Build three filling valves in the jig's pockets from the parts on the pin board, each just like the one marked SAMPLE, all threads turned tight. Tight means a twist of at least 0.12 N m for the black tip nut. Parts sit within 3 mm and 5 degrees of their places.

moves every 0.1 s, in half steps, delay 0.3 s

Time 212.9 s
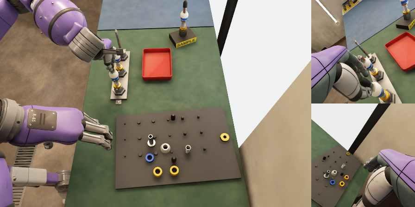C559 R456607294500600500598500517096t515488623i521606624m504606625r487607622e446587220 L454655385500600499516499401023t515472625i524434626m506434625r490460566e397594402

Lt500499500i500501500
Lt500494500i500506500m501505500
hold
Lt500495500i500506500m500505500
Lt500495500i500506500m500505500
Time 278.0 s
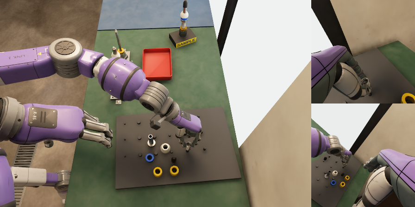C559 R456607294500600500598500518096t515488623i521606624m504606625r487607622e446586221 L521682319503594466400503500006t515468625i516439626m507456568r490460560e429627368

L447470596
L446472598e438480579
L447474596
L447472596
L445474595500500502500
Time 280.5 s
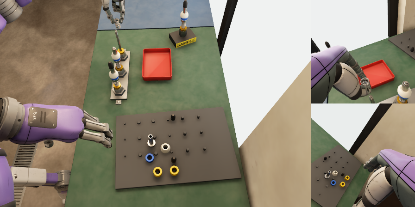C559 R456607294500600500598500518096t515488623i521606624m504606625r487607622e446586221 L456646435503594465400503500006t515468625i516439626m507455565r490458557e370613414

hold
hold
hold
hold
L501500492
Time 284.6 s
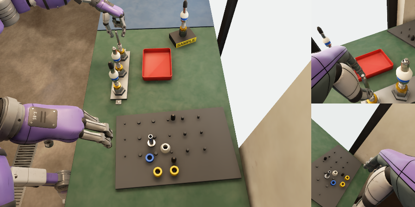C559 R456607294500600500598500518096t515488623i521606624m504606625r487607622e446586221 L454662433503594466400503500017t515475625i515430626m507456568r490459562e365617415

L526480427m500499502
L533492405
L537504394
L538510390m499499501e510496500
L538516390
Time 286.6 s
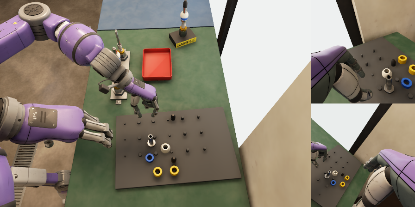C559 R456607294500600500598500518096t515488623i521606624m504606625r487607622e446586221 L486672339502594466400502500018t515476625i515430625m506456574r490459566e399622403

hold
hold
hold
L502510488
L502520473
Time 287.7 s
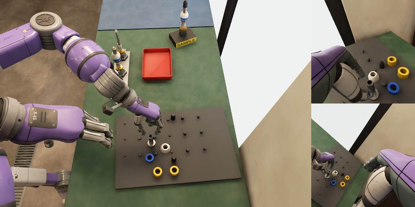C559 R456607294500600500598500518096t515488623i521606624m504606625r487607622e446587221 L488680327502594466400502500018t515476625i515430625m506456574r490459566e408626396

hold
L500504500
L500500500
hold
Lt500496499i500502500
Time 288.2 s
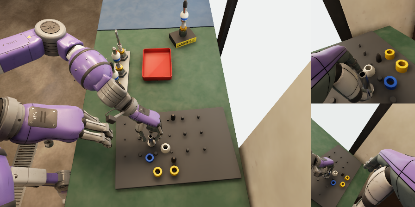C559 R456607294500600500598500518096t515488623i521606624m504606625r487607622e446587221 L488688326502594466400502500018t515476625i515430625m506456574r490459566e409631394

Lt500493499i500504500
Lt500494500
Li500504500
Lt500497500i500504500
Lt500496500i500504500
Lt500496500i500504500
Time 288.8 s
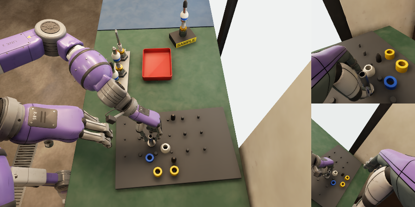C559 R456607294500600500598500518096t515488623i521606624m504606625r487607622e446587221 L488688326502594466400502500010t515470624i515433625m506456574r490459566e409631394

Lt500496500i500504500
Lt500500499i500505500
Lt500497499i500503499
Lt500491497i501508497m500500497r500500498
Lt501485496i502511496r500500497
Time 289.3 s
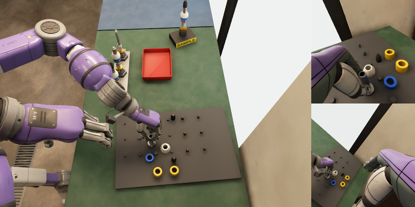C559 R456607294500600500598500518096t515488623i521606624m504606625r487607622e446587221 L488688326502594466400502500004t515466625i515438626m506456574r490459566e409631394

Li502511496m500500497
L500498500i502511496m500500497r500500497
L500492500t502487496i502512496m500500497r500500497
L499478504m500500497
L496462515m500500497r500499497
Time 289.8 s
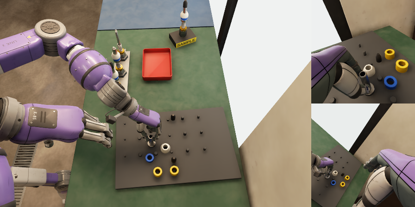C559 R456607294500600500598500518096t515488623i521606624m504606625r487607622e446587221 L488688326502594466400502500002t515465624i516439625m506456571r490459563e409631394

L489448540
L481440566m500500497r500499497e458458542
L474440588e440456551
L470444596m500500497r500499498e433462548
L468450601e426466545
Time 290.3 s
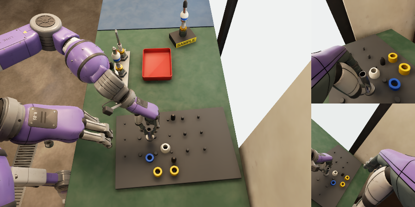C559 R456607294500600500598500518096t515488623i521606624m504606625r487607622e446587221 L487680331503594466400503500002t515465624i516439625m506456567r490458558e406628397

L469452603
L469454605
L469456605
L467460605
L467460603
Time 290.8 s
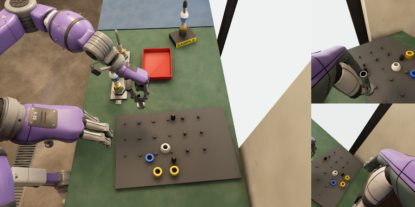C559 R456607294500600500598500518096t515488623i521606624m504606625r487607622e446587221 L478665360503594466400503500002t515465624i516439625m506456564r490457556e385617410

L469462607
L469464607
L467466607
L466466609t502487496m500499499
L466468609
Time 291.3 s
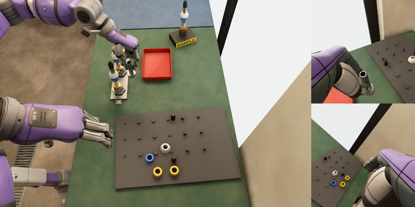C559 R456607294500600500598500518096t515488623i521606624m504606625r487607622e446587221 L470655385503594466400503500002t515465624i516439625m506456564r490457556e372615414

L467472607
L468474611e496488501
L467478607
L467482607
L470492598
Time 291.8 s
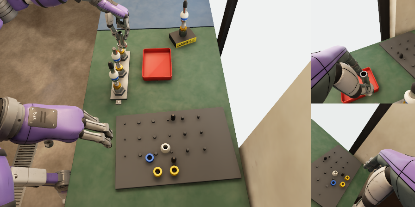C559 R456607294500600500598500518096t515488623i521606624m504606625r487607622e446587221 L462647413503594466400503500003t515464624i516439625m506455563r490457556e365614415

L478496575
L484500551
L491502530
L496502515
L499500506
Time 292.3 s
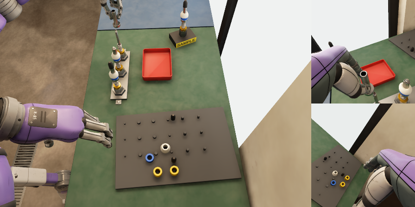C559 R456607295500600500598500518096t515488623i521606624m504606625r487607622e446586221 L454644439503594465400503500002t515464624i516439625m506455563r490457556e371612414

hold
hold
hold
hold
L501500492
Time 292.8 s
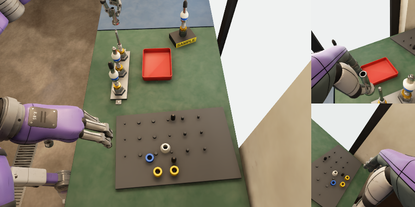C559 R456607294500600500598500518096t515488623i521606624m504606625r487607622e446586221 L453645441502594466400502500002t515464624i516439625m506455563r490457556e372612414

L499500484
L498500474
L499500470
L500502474
L501504482
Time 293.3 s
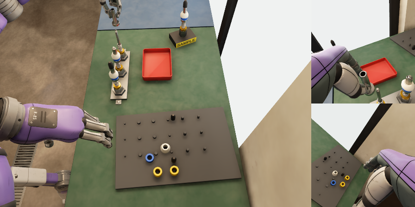C559 R456607295500600500598500518096t515488623i521606624m504606625r487607622e446586221 L453645438502594466400502500002t515464624i516439625m506455563r490457556e369612415

L500510490
L499516496
L500518500
L500520500
L500524500t503487496
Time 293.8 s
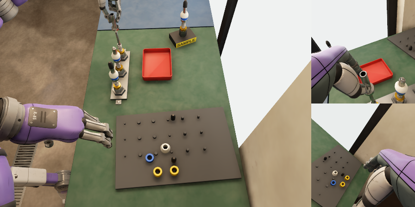C559 R456607294500600500598500518096t515488623i521606624m504606625r487607622e446586221 L453646433502594466400502500002t515464624i516439625m506455563r490457556e366613415

L500528500
L500542500
L500554500
L500558500
L500552500
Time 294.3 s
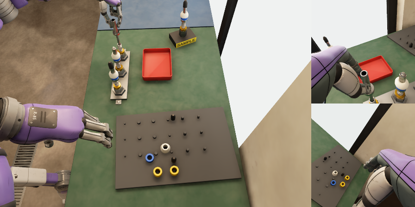C559 R456607294500600500598500518096t515488623i521606624m504606625r487607622e446586221 L453654433502594466400502500002t517464624i516439625m506455563r490457556e365615415

L500538500
L500524500
L500512500
hold
hold
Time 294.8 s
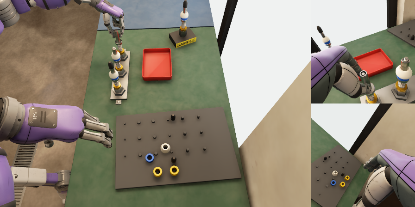C559 R456607295500600500598500518096t515488623i521606624m504606625r487607622e446586221 L453666433502594466400502500002t517464624i516439625m506455563r490457556e365617415

hold
Lt500488496
Lt500491497i501509497
Lt500497499i500503499
L500500500500498500500t501500500i500499500
Lt501501500i500499500
L500496500t500502500i500498500
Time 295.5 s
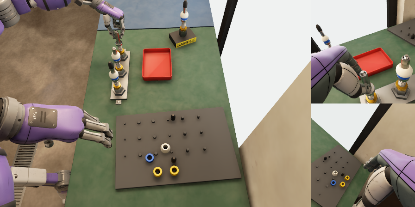C559 R456607294500600500598500518096t515488623i521606624m504606625r487607622e446586221 L453667433502594466400502500003t516465624i516439625m506455563r490457556e365618415

L500478500t500502500i500498500
L500460498500502500500t500507500i500494500m500500502r500501501
L501452494t500512500i500489500m500499504r500501505e496484501
L504456487500504500500t499512500m500501505r500502506e500484500
L514460461500508500500m500502508r500502506
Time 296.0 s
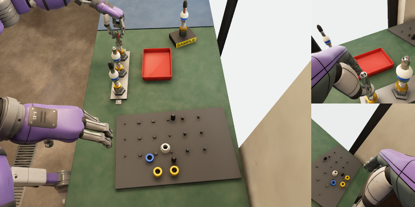C559 R456607294500600500598500518096t515488623i521606624m504606625r487607622e446586221 L453664433503594466400503499008t516468625i516436625m506455563r490457556e365617415

L521468434500512500500m500502507r500501505
L528478414500516500500
L534482401500520500500m500500502r500500502
L537492392500522502500m500500501
L537498392498520502500m500500501r500500501
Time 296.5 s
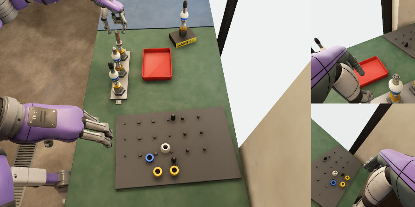C559 R456607295500600500598500518096t515488623i521606624m504606625r487607622e446586221 L456654425501594466400502505024t515480625i516426625m506457572r490460564e365614415

L535504395498520500500e534500494
L535508395500520500500e541496493
L535510393500520500500
L535514395500520500500
L533518397498520500500
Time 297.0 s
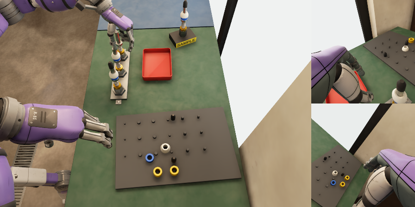C559 R456607294500600500598500518096t515488623i521606624m504606625r487607622e446586221 L465652399494594466403502523025t515481625i516426625m506457574r490460566e372615414

L533526397498520500500
L533532395500520500500
L533536397500520500500e564510471
L532542403500518500500
L533548405500518500500
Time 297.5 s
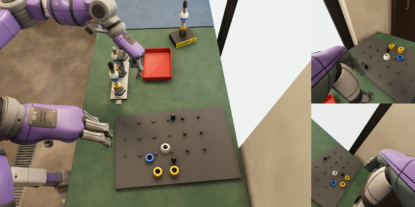C559 R456607295500600500598500518096t515488623i521606624m504606625r487607622e446587221 L474657368487594468409501542025t515481625i516426625m506457574r490460566e389617409

L531556406500518500500
L529556410500516500500
L529560408500516500500e560526447
L530558412500516500500e559524441
L530554412502516498500
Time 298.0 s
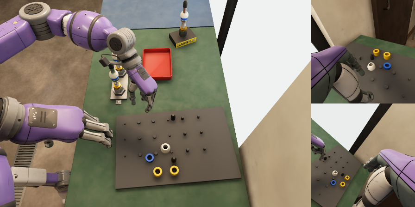C559 R456607294500600500598500518096t515488623i521606624m504606625r487607622e446587221 L482668345481594471417500555025t515481625i516426625m506457574r490460566e403621401

L527546418502516498500
L520530438500512500500
L513516455500508500500
L508508474
L506504487500502500500
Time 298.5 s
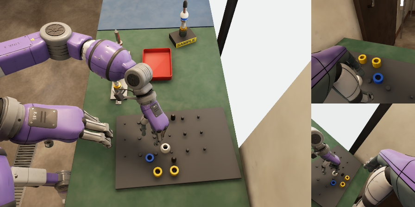C559 R456607294500600500598500518096t515488623i521606624m504606625r487607622e446587221 L489683322477594475426500568025t515481625i516426625m506457574r490460566e418629385

L503502495
hold
hold
hold
L490510491
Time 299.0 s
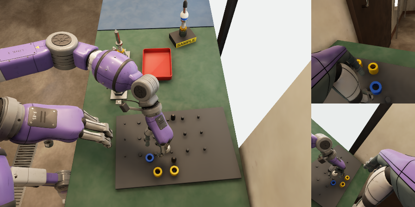C559 R456607294500600500598500518096t515488623i521606624m504606625r487607622e446587221 L491685315475594476429500571025t515481625i516426625m506457574r490460566e422631378

L483522483
L483534483
L485538486
L493536493e497512496
L498526498
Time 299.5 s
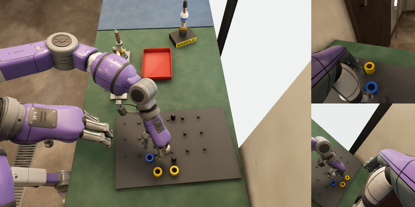C559 R456607294500600500598500518096t515488623i521606624m504606625r487607622e446587221 L489688313476594476429500571025t515481625i516426625m506457574r490460566e422632379

L500514500
hold
hold
L500500500t500497500i500502500
Lt500494500i500504500
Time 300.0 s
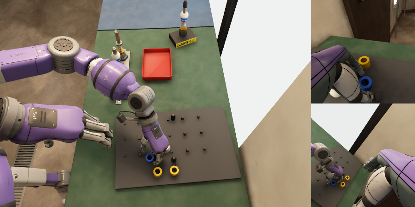C559 R456607294500600500598500518096t515488623i521606624m504606625r487607622e446587221 L487695312475594476429500571025t515481625i516426625m506457574r490460566e421635378

hold
Lt499495500i499504500
Lt499495500i499504500
Li500504500
Lt500495500i500505500
Lt501497499i501503499
Lt501493498i501507498m500500497r500500497
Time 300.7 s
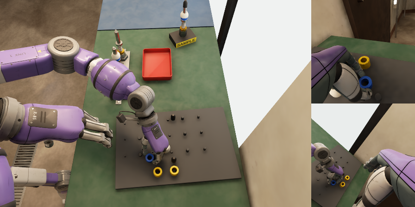C559 R456607294500600500598500518096t515488623i521606624m504606625r487607622e446587221 L487695312476594476429500571015t515474625i515430625m506457574r490460566e421635378

hold
Lt500492498i500507499m500500497r500500497
L500498500m500500497r500500497
L500494500m500500497
L501482504i501508498m500500497r500500497
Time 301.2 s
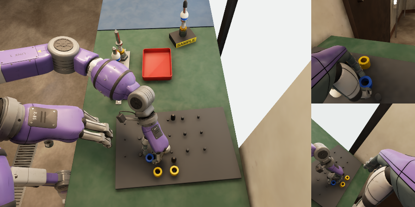C559 R456607294500600500598500518096t515488623i521606624m504606625r487607622e446587221 L487695312476594476429500571013t515472624i516432625m506457572r490460564e421635378

L498470511500498500500
L491458530500494500500m500500497r500499498
L485450553500490500500
L480444576500488498500e458464564
L476444587500486500500m500499498r500499498e447462568
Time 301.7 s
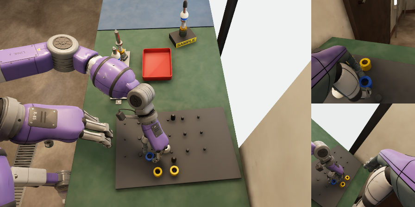C559 R456607294500600500598500518096t515488623i521606624m504606625r487607622e446587221 L487692312476594476429500570013t515472624i515432625m506456568r490460560e421633379

L475444591500484500500e444466562
L476446595500484502500e437468559
L476450595498484502500
L474450598498484502500
L472450600500484500500
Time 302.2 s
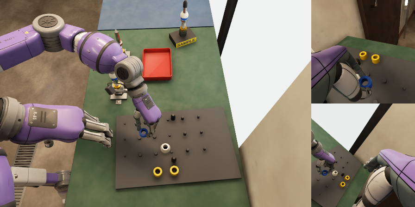C559 R456607294500600500598500518096t515488623i521606624m504606625r487607622e446586221 L482677332480594473421500561013t515472624i515432625m506456564r490458557e409625395

L474454598500484500500
L474456598500482500500
L474458598500482502500e444476526
L473458602500482502500
L473462602500484500500
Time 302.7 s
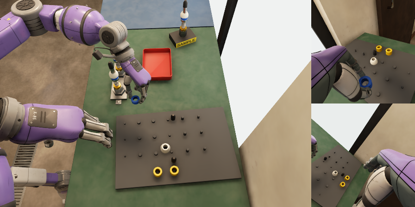C559 R456607294500600500598500518096t515488623i521606624m504606625r487607622e446587221 L475664357484594470413501548013t515472624i515432625m506455564r490458557e393619407

L473466602500484500500
L471468604500482500500
L471474604500482502500
L471478606500480502500
L471486606502480500500
